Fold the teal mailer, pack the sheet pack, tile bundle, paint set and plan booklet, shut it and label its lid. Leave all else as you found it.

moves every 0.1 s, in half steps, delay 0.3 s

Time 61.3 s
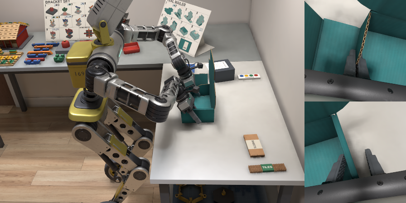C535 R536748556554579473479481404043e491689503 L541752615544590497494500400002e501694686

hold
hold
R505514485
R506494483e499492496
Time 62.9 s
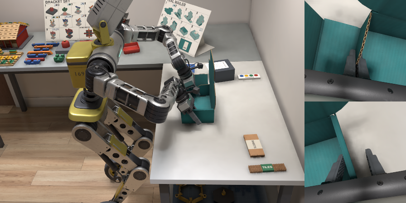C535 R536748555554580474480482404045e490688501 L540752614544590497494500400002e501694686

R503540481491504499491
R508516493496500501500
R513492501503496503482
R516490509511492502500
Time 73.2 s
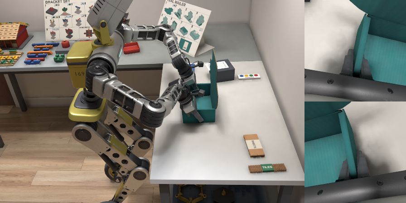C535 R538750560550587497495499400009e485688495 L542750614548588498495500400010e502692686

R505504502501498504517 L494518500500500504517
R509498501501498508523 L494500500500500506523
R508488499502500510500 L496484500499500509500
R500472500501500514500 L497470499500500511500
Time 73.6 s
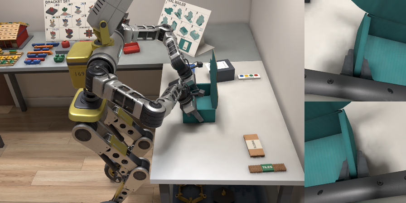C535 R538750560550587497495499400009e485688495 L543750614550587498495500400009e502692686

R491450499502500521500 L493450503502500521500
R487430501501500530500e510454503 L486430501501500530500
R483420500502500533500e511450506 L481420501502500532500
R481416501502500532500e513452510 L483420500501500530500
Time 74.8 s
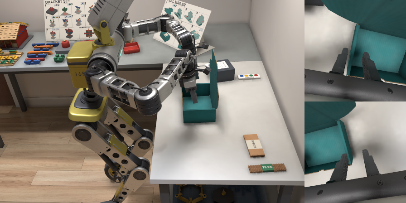C535 R529713550521598499495500400032e481668489 L539723614526597498495499400032e505678685

R458432431499500496500
R459432434
R468444446499502498500
R478460461
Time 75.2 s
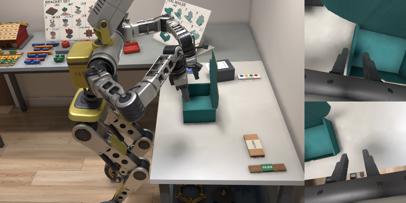C535 R519699534524597498496499400032e466665478 L539724614526597498495499400032e505678685

R488478481500500500500
hold
R500500500
hold
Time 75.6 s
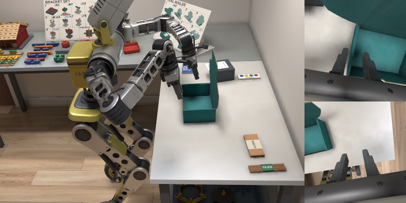C535 R512687522526597498495499400032e455664473 L539724614526597498495499400032e505678685

hold
B500500505
B500500515
B500500526
L501500502 B500500536
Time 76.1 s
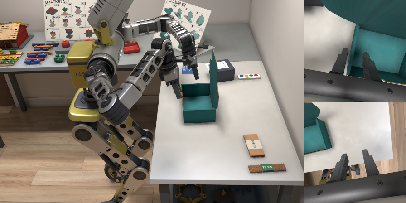C535 R512686521526597498496499400032e455663473 L539724614526597498495499400032e505678685

R501500502 B500500546
L499500503 B500500555
R503500501 B500500562
B500500568
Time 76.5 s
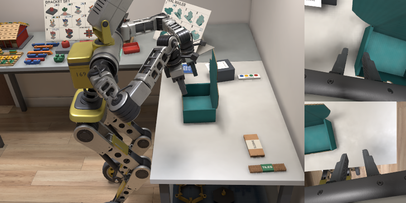C535 R518686529526597500504499400032e463663475 L537724624526597500504499400032e499678690

L501502502 B500500574
B500500578
R499500503 B500500580
B500500581
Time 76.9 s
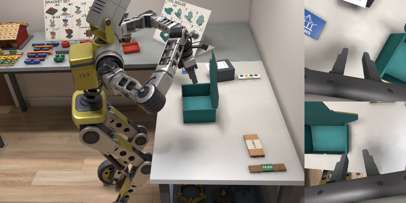C535 R530686549525597505523499403032e485663485 L530724646526597505523499403032e481678703

B500500581
B500500579
B500500575
B500500570
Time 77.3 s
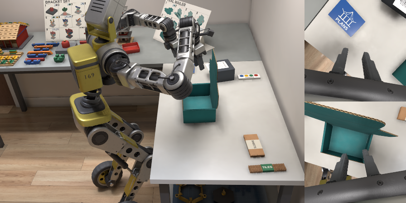C535 R538686577523597511545499411032e510663504 L515724671524597511545499411032e454678714

B500500565
R501500497 B500500557
B500500549
L501498497 B500500539
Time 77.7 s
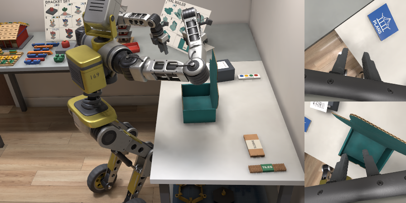C535 R540686603520597516564499423032e529663526 L497724690521597516564499423032e427678719

B500500529
L502500499 B500500519
R499500498
L502500499 B492500496
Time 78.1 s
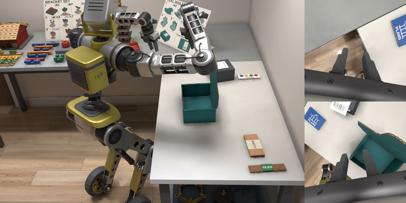C535 R538686619518597518574499432032e538663543 L484724699518597518574499432032e409678718

R501500497 B478500483
B462501471
R498498494 L499496496 B451502463
B444502458
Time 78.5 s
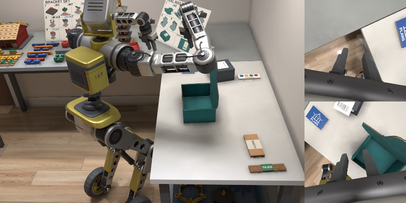C535 R537687619518597518575499433032e539663546 L482724699518597518574499433032e406678717

B444502458
R499500498 L499500498 B450502463
B462501471
R501500504 B478501482
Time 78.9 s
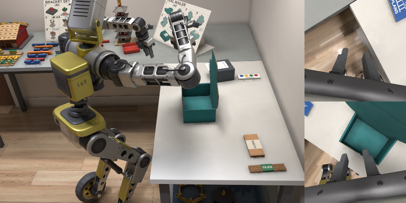C535 R523686591520597517567499425032e520664520 L477724676520597517566499425032e404678705

R502502506 L501502504 B495500491
R502502506 B514500488
B531499474
B544499459
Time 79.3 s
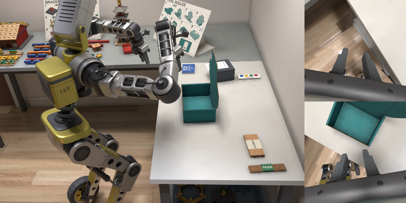C535 R512686572521596516561499421032e500664499 L473723661521596515561499420032e402678694

R504502499 L504502499 B550498452
B550498453
B542498460
B527499473
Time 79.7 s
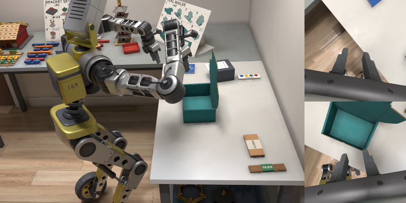C535 R523686570522597513554499416032e503664498 L492724662523597513553499415032e419678699

B510499489
L496498500
R498498501 L496498501
R501500502
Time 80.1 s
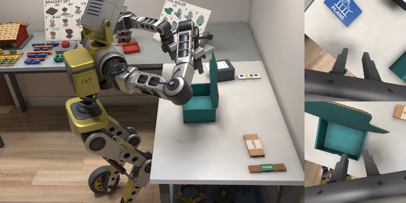C535 R536687565523597511545499410032e509664495 L514724660523597511544499410032e449678705

hold
hold
R521504477501510502503
R546512452504524505510
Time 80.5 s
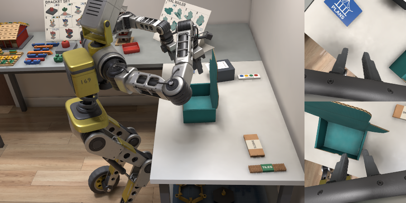C535 R535686565524597511545499411032e509664495 L513724660524597511545499411032e449678704

R565522430508546510500
R574532421512566515509
R582544419511580517500
R583556420511588517509
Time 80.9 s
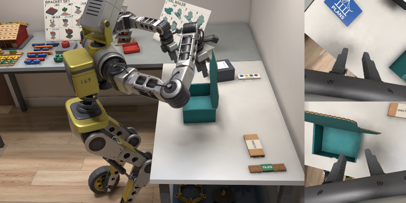C535 R541688559522597510534502406042e507665493 L513724660524597511545499411032e449678705

R576564425508588516500
R572568431506586515508
R571574436505584513500
R570578436504582511508e515506518
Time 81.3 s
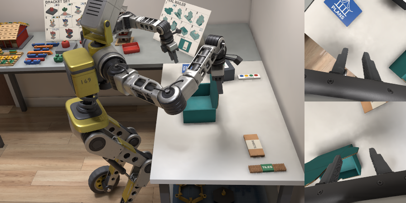C535 R558698542515599507474511404060e504669489 L513724660524597511545499411032e449678705

R568582437502580510500
R566582438500578511507
R562588439499576509500
R555590444498572507504
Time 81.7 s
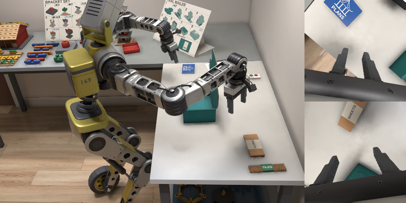C535 R573714528507600504423508437076e506672491 L513724660524597511545499411032e449678705

R540578461498558505500
R525560477498542505500
R513532490499522503500
R506512498
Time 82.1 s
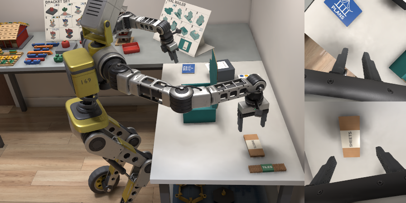C535 R585732515501600501401501486087e513676499 L513724660524597511545499411032e449678705

R501500502499500498500
hold
hold
hold
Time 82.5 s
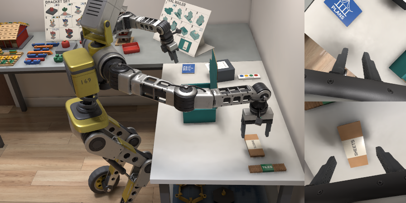C535 R588738513500600500400500500087e516679505 L513724660524597511545499411032e449678705

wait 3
R499498498
hold
R500500500
hold
R501516502
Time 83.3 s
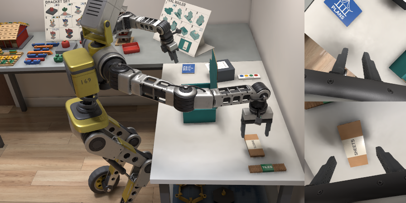C535 R587738513500600500400500500087e516679504 L513724660524597511545499411032e449678705

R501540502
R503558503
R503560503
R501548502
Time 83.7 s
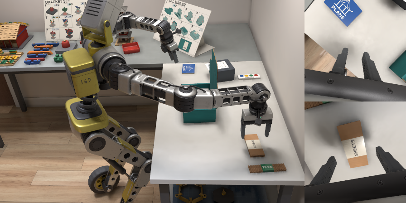C535 R588740513500600500400500500087e516679504 L513724660524597511545499411032e449678705

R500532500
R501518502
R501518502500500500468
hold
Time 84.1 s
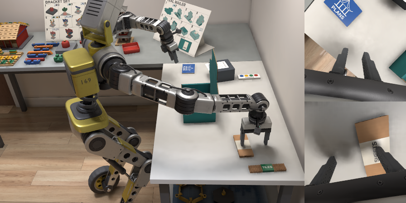C535 R588751513500600500400500500087e517684507 L513724660524597511545499411032e449678705

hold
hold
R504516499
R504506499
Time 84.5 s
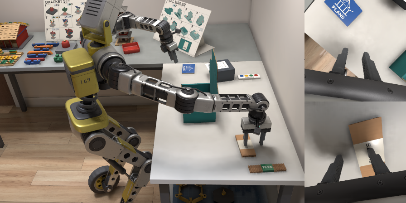C535 R587751514498600500400498500056e518684508 L512724660524596511545499411032e449678705

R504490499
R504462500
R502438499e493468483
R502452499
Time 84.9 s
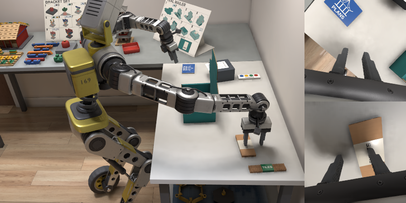C535 R587751514498600500400498500055e518684508 L513724660524597511545499411032e449678705

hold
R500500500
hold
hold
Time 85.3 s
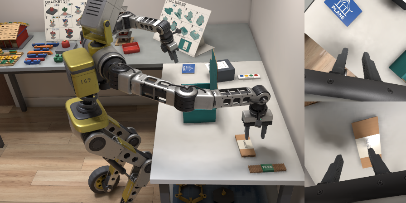C535 R588742514500600500400500500055e517680506 L513723660524597511545499411032e449678705

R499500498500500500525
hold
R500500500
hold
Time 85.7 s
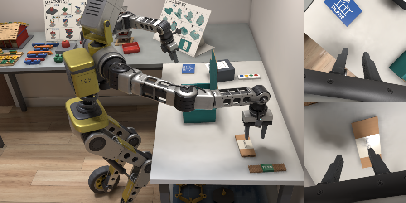C535 R588742514500600500400500500060e517680506 L513724660524597511545499411032e449678705

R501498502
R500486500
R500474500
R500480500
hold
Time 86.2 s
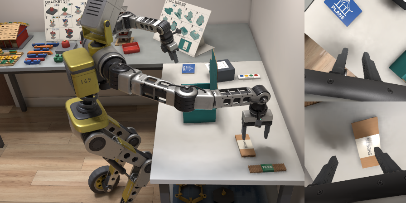C535 R588741514500600500400500500080e517680505 L513724660524597511545499411032e449678705

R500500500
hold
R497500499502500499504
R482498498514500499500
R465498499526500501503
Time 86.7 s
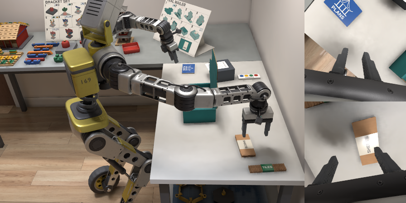C535 R588738514500600500400500500080e516678505 L513724660524597511545499411032e449678705

R457498495528498500500
R462500496523498499500
R478500498515500500500
R491500499
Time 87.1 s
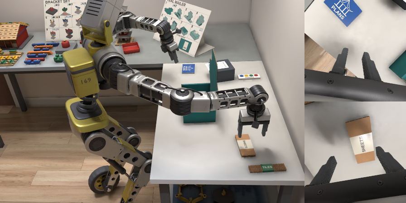C535 R583738513500599512400500500087e513679499 L513724660524597511545499411032e449678705

R498500501
hold
hold
hold
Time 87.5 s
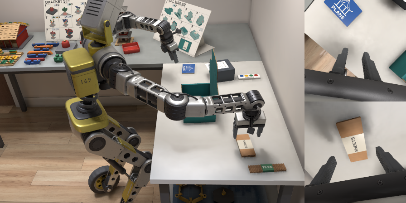C535 R579738513500598521400500499087e507679493 L513724660524597511545499411032e449678705

R501528502
R500554506
R500564506
R500554506
R500540504
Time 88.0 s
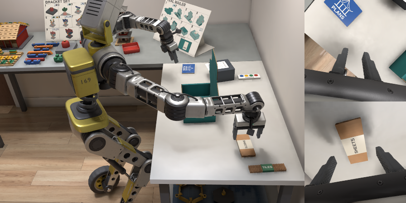C535 R579741513500598521400500499087e508679493 L513724660524597511545499411032e449678705

R501526502
hold
R500502500
hold
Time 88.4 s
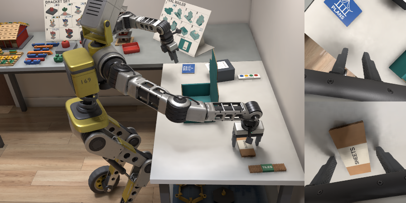C535 R579752514500598521400500499087e509683495 L513724660524597511545499411032e449678705

R500500500500500500468
hold
hold
hold
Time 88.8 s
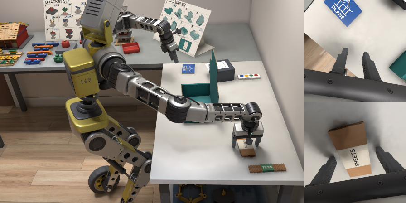C535 R579753514500598521400500499084e509684495 L513724660524597511545499411032e449678705

R500494500
R500482500
R500462500
R500442500
R500444500
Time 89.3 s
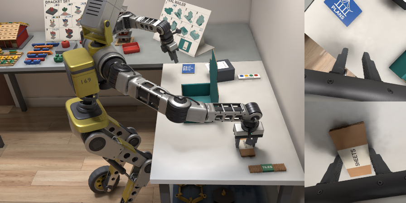C535 R579752514500598521400500499057e509684495 L513724660524597511545499411032e449678705

R499470498
hold
hold
hold
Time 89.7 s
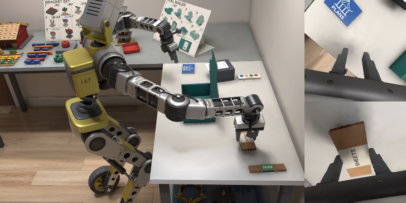C535 R579742514500598521400500499057e508681494 L513724660524597511545499411032e449678705

hold
R501468504e499484498
R501434504
R494406507
R485396510500502500500
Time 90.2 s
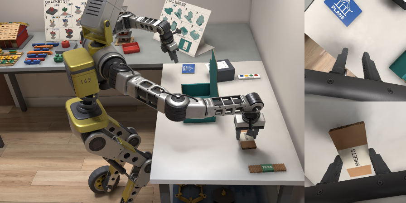C535 R579741514500598521400500499057e508681494 L513724660524597511545499411032e449678705

R473388513
R462388517
R450394520
R442402523
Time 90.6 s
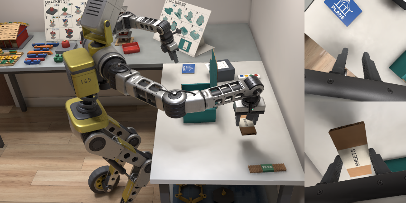C535 R577721516500598521400500500057e507675492 L513724660524597511545499411032e449678705

R430408530
R420414538501502502500
R416430544
R414446549
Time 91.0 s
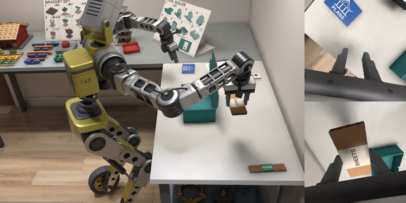C535 R566698520501598521400501500057e502671488 L513724660524597511545499411032e449678705

R410464561
R408480573501500502500
R416502582501502502500
R428522586e501494504
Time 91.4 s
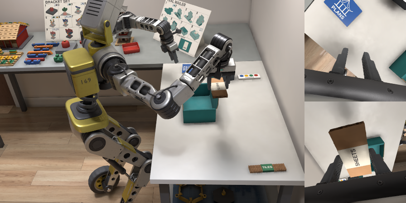C535 R548684530501598521400501501057e498669484 L513724660524597511545499411032e449678705

R443544591e510492509
R457562594e522498517
R473576596
R489584592
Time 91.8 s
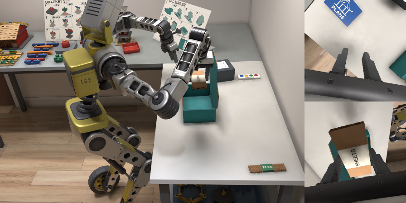C535 R531686546501598520400501502057e496669483 L513724660524597511545499411032e449678705

R503590589503502501500
R515596587
R522592579
R527588569
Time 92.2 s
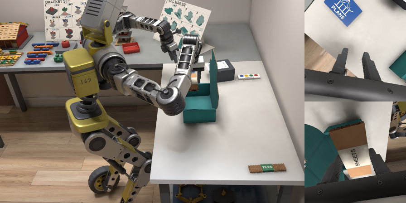C535 R526702565501598520400500503057e503669488 L513724660524597511545499411032e449678705

R533590562
R535596555
R523598536e519528533
R508594514
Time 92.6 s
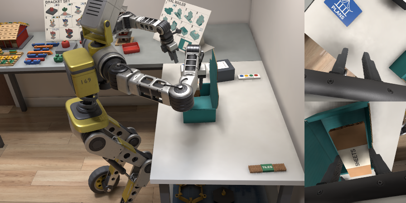C535 R531720581501598520400500503057e513674499 L513724660524597511545499411032e449678705

R501586502
R500574500
R500556500
R500540500
